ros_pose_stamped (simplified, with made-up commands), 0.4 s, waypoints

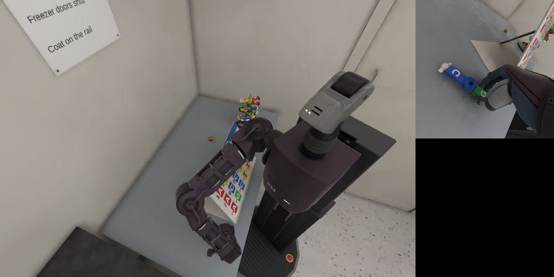R 275 -82 776, 0 0 -100, -54 -84 0, 14, tips 13 27 104, 20 53 105, 6 53 105, -8 34 52, -17 33 47. Base. Camera 442 99 1752, -35 -55 -76, -81 59 -5
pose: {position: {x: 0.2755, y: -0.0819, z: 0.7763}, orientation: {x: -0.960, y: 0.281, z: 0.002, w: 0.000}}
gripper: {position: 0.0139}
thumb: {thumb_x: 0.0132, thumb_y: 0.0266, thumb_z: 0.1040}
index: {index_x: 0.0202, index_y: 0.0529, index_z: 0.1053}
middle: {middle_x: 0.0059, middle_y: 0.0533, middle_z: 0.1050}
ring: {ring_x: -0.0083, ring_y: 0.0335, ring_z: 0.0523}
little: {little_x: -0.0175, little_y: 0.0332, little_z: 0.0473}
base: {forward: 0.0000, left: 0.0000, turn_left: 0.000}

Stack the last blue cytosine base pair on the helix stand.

pose: {position: {x: 0.2885, y: -0.0796, z: 0.8468}, orientation: {x: -0.940, y: 0.341, z: 0.002, w: -0.003}}
gripper: {position: 0.0000}
thumb: {thumb_x: 0.0149, thumb_y: 0.0439, thumb_z: 0.0975}
index: {index_x: 0.0189, index_y: 0.0433, index_z: 0.1024}
middle: {middle_x: 0.0053, middle_y: 0.0445, middle_z: 0.1018}
ring: {ring_x: -0.0082, ring_y: 0.0334, ring_z: 0.0490}
little: {little_x: -0.0175, little_y: 0.0333, little_z: 0.0442}
